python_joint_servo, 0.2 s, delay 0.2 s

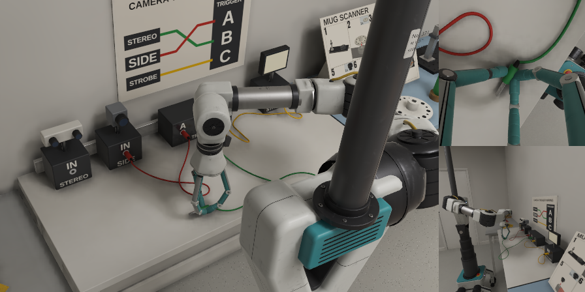R joints 71 35 -84 104 -108 88 68, 443 -56 11, 0 0 -100, -100 -1 0, 6, tips 0 -13 198, 4 7 196, -4 7 196. Torso joints 368. Camera -354 414 995, 65 -41 -64, -48 -88 7
arm.servo_j([1.241, 0.612, -1.464, 1.816, -1.881, 1.543, 1.186])
arm.gripper.move(0.006)
arm.move_thumb(0.000, -0.013, 0.198)
arm.move_index(0.004, 0.007, 0.196)
arm.move_middle(-0.004, 0.007, 0.196)
torso.move(0.368)

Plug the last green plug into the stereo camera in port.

arm.servo_j([1.230, 0.636, -1.453, 1.826, -1.875, 1.514, 1.169])
arm.gripper.move(0.042)
arm.move_thumb(0.000, 0.018, 0.184)
arm.move_index(-0.025, -0.015, 0.178)
arm.move_middle(0.025, -0.015, 0.178)
